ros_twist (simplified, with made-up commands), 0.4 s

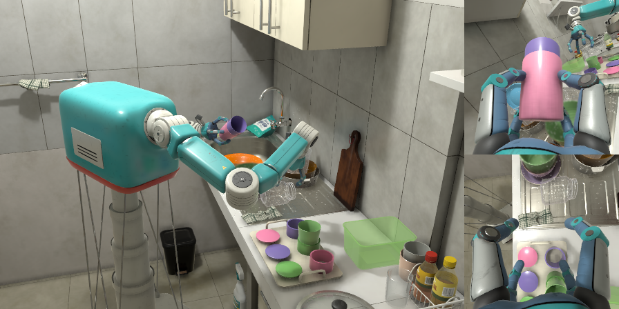R 343 -496 223, 20 47 -86, 22 -88 -43, 94, tips 0 -54 123, 54 0 123, 0 54 124, -54 0 123. L 480 -82 242, 17 -97 18, -96 -13 25, 65, tips 0 41 123, 40 0 123, 0 -38 123, -37 0 123. Base. Camera -841 -1371 921, 66 64 -39, 69 -72 0

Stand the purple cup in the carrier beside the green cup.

right_twist: {linear: {x: 0.075, y: 0.189, z: 0.093}, angular: {x: 0.42, y: -0.10, z: 0.00}}
right_gripper: {position: 0.094}
right_thumb: {thumb_x: 0.000, thumb_y: 0.000, thumb_z: 0.000}
right_index: {index_x: 0.000, index_y: 0.000, index_z: 0.000}
right_middle: {middle_x: 0.000, middle_y: 0.000, middle_z: 0.000}
right_ring: {ring_x: 0.000, ring_y: 0.000, ring_z: 0.000}
left_twist: {linear: {x: 0.000, y: 0.000, z: 0.000}, angular: {x: 0.00, y: 0.00, z: 0.00}}
left_gripper: {position: 0.050}
left_thumb: {thumb_x: 0.000, thumb_y: 0.000, thumb_z: 0.000}
left_index: {index_x: 0.000, index_y: -0.003, index_z: 0.000}
left_middle: {middle_x: 0.000, middle_y: 0.000, middle_z: 0.000}
left_ring: {ring_x: 0.000, ring_y: -0.003, ring_z: 0.000}
cmd_vel: {linear: {x: 0.000, y: 0.000}, angular: {z: 0.000}}
